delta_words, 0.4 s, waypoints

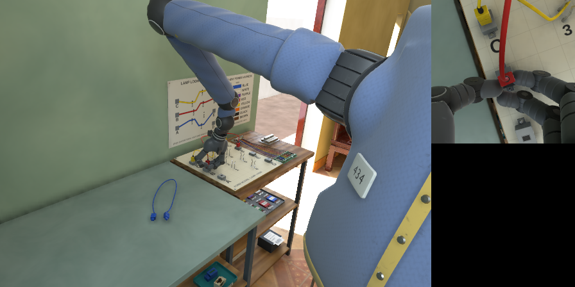R -10 640 1212, -25 93 25, 90 13 40, 0, tips 0 -12 158, 15 19 162, -15 2 158. Base. Camera 684, 2 40 92, 100 -5 0

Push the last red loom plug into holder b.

R down 1 tipaway 2 cw 3 tipright 2 close 1t500507496i500490496m500499500 B500500500
